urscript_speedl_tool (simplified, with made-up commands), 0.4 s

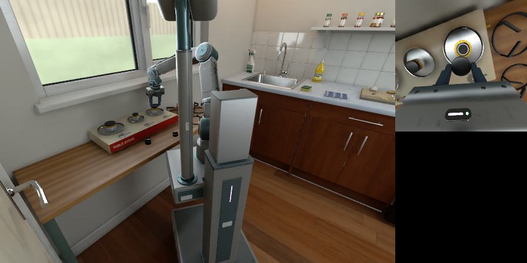R -282 456 1208, -12 98 13, 79 1 61, 47. Base. Camera 605, 0 48 88, 100 0 0

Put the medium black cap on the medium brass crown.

speedl(in_tool([0.085, 0.023, -0.006, 0.05, 0.00, -0.32]), a=5)
rq_move(164)
set_base([0.000, 0.000, 0.000])
